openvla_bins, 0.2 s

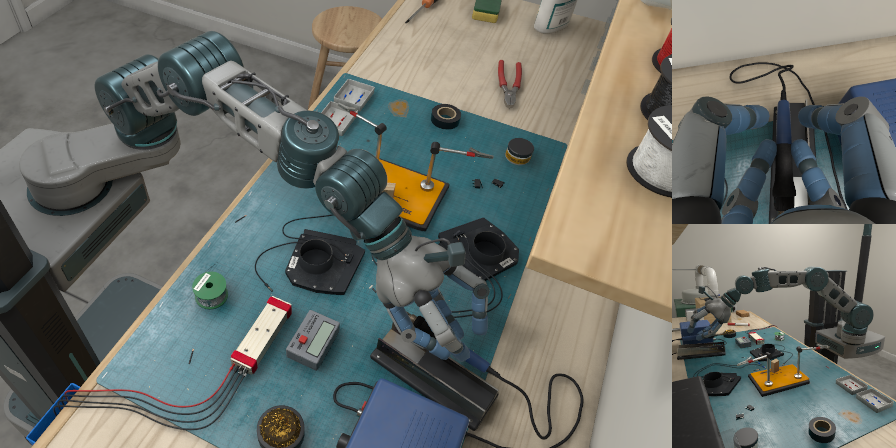R 165 156 837, 56 79 25, -83 52 20, 38, tips 0 -34 157, 33 0 157, 0 24 163, -24 0 163. Camera 1747, 3 -64 -76

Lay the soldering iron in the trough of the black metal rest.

132 144 125 125 130 128 38 128 128 128 128 128 128 128 128 128 128 128 128
